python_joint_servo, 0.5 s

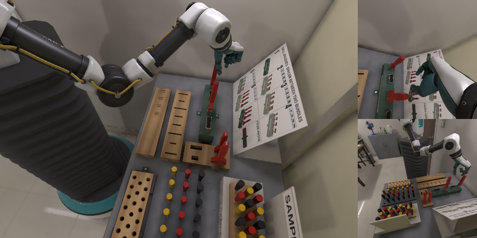R joints 34 15 86 20 -81 -19, 600 -320 235, 6 -11 -99, 96 29 2, 18, tips 14 24 125, 15 70 125, 7 44 74, -10 40 66, -22 39 60. Torso joints 450. Base. Camera 133 -693 704, 35 47 -81, 83 -56 3
arm.servo_j([0.588, 0.257, 1.508, 0.342, -1.422, -0.330])
arm.gripper.move(0.018)
arm.move_thumb(0.014, 0.024, 0.125)
arm.move_index(0.015, 0.070, 0.125)
arm.move_middle(0.007, 0.044, 0.074)
arm.move_ring(-0.010, 0.040, 0.066)
arm.move_little(-0.022, 0.039, 0.060)
torso.move(0.450)
base.move(0.000, 0.000, 0.000)

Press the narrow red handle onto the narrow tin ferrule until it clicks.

arm.servo_j([0.417, 0.450, 1.668, 0.259, -1.439, 0.093])
arm.move_thumb(0.015, 0.024, 0.125)
arm.move_middle(0.007, 0.043, 0.074)
arm.move_little(-0.021, 0.039, 0.059)
